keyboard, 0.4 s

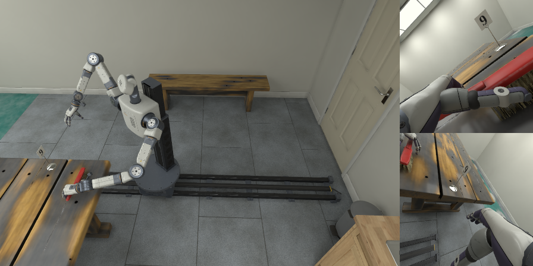R -1031 1352 1502, 0 100 0, -67 0 -74, 96, tips 15 -12 123, 21 106 124, 4 106 125, -13 107 122, -28 104 102. L -913 1497 914, -42 91 2, 90 42 -4, 46, tips 113 7 64, 21 -54 125, 4 -55 126, -12 -55 122, -28 -57 109. Base. Camera 1523, -1 71 71, 100 1 0

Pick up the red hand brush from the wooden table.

L> f7 x1
